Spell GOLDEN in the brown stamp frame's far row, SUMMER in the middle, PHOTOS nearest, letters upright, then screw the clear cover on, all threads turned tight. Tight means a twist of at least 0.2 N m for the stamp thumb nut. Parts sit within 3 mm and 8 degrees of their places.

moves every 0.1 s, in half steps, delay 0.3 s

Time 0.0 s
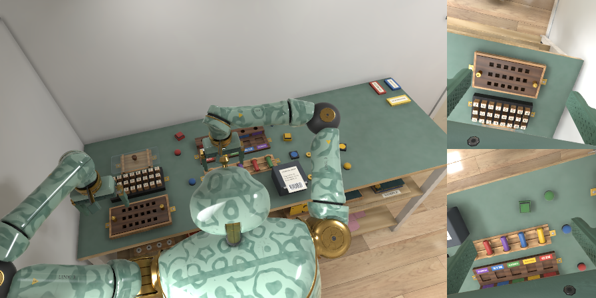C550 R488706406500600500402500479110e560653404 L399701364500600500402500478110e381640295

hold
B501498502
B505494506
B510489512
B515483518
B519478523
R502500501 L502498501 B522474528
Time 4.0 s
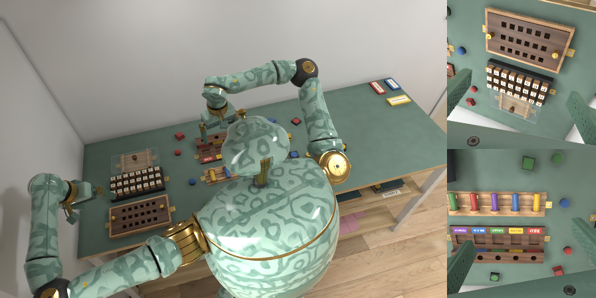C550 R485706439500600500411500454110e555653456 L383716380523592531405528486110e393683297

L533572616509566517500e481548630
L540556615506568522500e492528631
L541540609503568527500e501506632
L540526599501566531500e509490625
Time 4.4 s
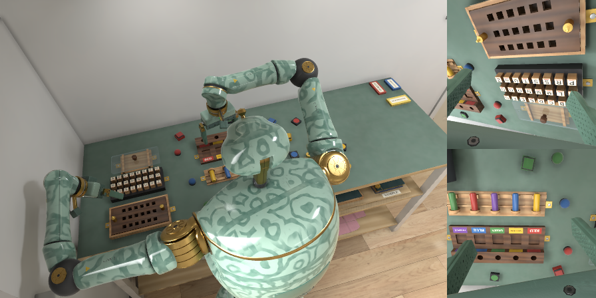C550 R485706439500600500411500454110e555653456 L381736398536589529408528527110e385702318

L534514589500562532500e516480617
L527502578497556533500e522472602
L521492567497550533500e524466587
L514486556498542529500e525468569
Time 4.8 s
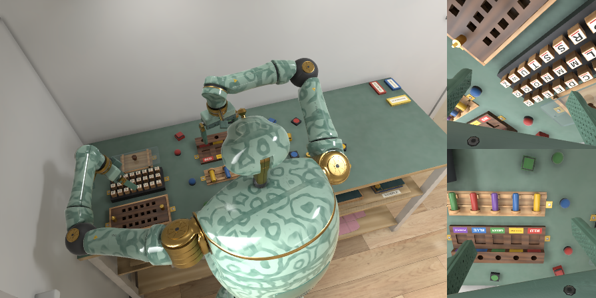C550 R485706440500600500411500454110e555652456 L389747422532594514429514570110e385704346

L507484543498532524500e522470554
L505486531498524520500e518476538
L503490518499516513500e511484525
L502494508
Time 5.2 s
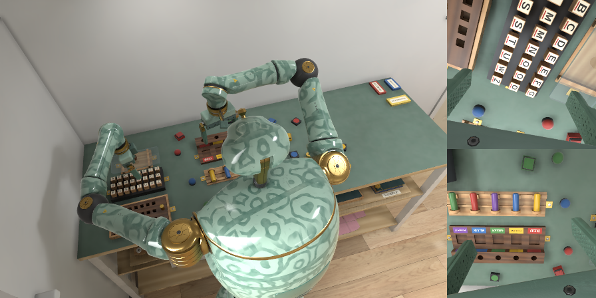C550 R485706440500600500411500454110e555653456 L395747439511599502464502593110e390698366

L499496502501500503500
L500498500
L501498498500500500500
hold
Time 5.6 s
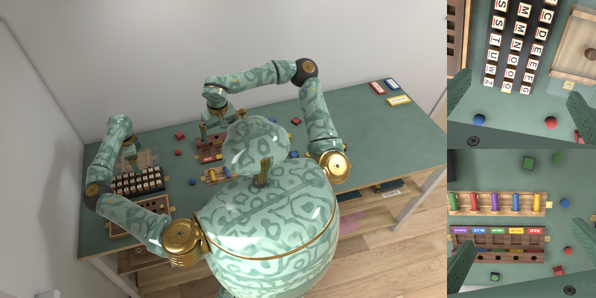C550 R485706440500600500411500454110e555653456 L396745444501600500476500597110e393694371

L507508504500500500460
L519522511500500500460
L531538518499502502460
L540552523499502502460
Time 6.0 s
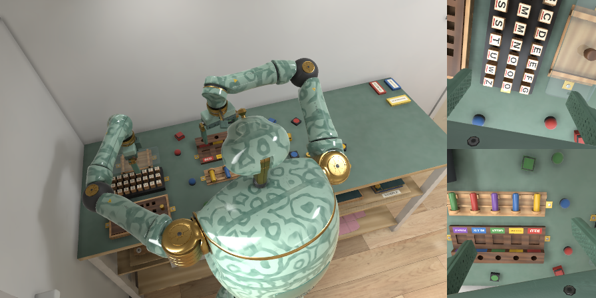C550 R485706440500600500411500454110e555653456 L396745444500600500476500597110e393694371

L542562527500502500460
L543566525
L535560520
L521548512502500501500
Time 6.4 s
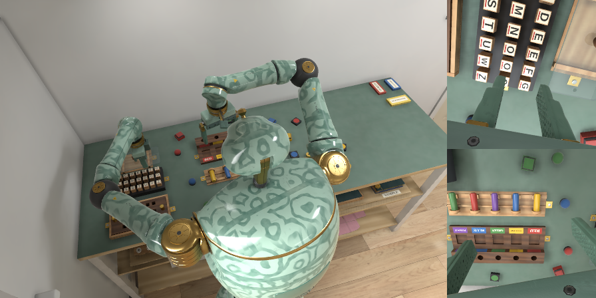C550 R485706440500600500411500454110e555653456 L402755449499600499477501597026e396698376

L510540506
L502534501
L501530498
L501526498
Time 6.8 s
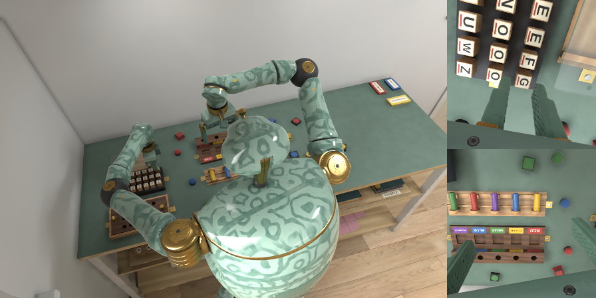C550 R485706440500600500411500454110e555653456 L409767452500600500477500597026e400705380

L501520498
hold
L500500500
hold
